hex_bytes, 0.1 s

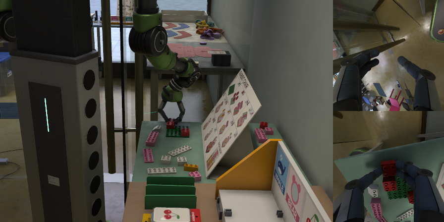R 34 651 1521, 0 100 0, 99 0 -11, 25, tips 0 -20 144, 12 22 146, -12 22 146. L -314 483 1645, 31 85 43, -49 53 -69, 41, tips 0 29 145, 12 -28 147, -12 -28 147. Base. Camera 1436, 1 37 93, 100 -2 0

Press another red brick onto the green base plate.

8518187A18017FE7E4EBC800800800800800800800800800800800800800800800AD1800800800800800800800800800800800800
